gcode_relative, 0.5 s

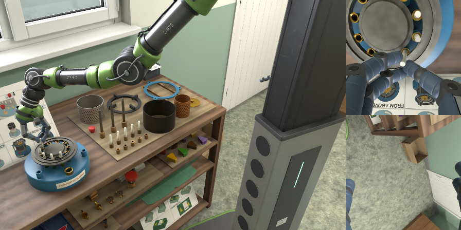R 212 -215 226, 55 3 -84, 84 5 55, 126, tips 0 -75 146, 12 74 147, -12 74 147. L 391 723 149, -5 -10 -99, -17 98 -9, 0, tips 0 8 144, 12 -9 146, -12 -2 145. Base. Camera -645 700 909, 73 -38 -57, -43 -90 3

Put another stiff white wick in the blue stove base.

T2 G91 G1 X0.0 Y0.0 Z-12.7 A0.0 B0.0 C0.0 S0.2
